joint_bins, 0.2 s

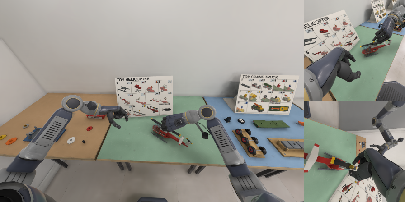R joints 41 41 -54 98 81 -84 -104, 480 -56 117, 56 39 -73, -56 83 0, 10, tips 15 29 124, 16 65 125, 7 44 70, -10 41 62, -21 39 57. L joints 67 61 -67 101 93 -78 5, 449 176 166, -24 -45 -86, -85 52 -3, 23, tips 16 -20 124, 15 -74 125, 7 -43 74, -10 -40 66, -21 -39 59. Torso joints 530. Base. Camera 118 5 601, 77 4 -64, 5 -100 0

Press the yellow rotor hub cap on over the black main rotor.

128 128 128 128 128 128 128 34 128 128 128 127 128 128 128 128 129 128 128 129 128 128 129 128 128 128 128 128 128 128 62 128 128 128 128 128 128 128 128 128 128 128 128 128 128 128 128 128 128 128
